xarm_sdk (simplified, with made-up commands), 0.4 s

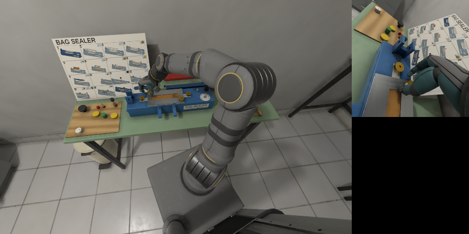R 481 58 873, 0 0 -100, 73 68 0, 15, tips 16 20 105, 13 59 105, 5 36 62. Base. Head -25 57. Camera 3 129 1374, 49 -23 -84, -42 -91 0
arm.set_servo_cartesian([480.6, 58.1, 872.6, 179.8, 0.1, 133.1])
arm.set_gripper_position(159)
arm.move_thumb(16.3, 19.7, 104.6)
arm.move_index(12.6, 58.9, 105.1)
arm.move_middle(4.8, 36.0, 61.8)
base.move(0.0, 0.0, 0.0)
head.move(-25.0, 57.1)

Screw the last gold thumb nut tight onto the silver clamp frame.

arm.set_servo_cartesian([490.3, 44.2, 872.2, 179.9, 0.0, 133.8])
arm.move_thumb(13.0, 19.7, 104.6)
arm.move_index(12.4, 58.5, 105.3)
arm.move_middle(4.8, 36.1, 62.0)
base.move(0.2, -0.1, 0.0)
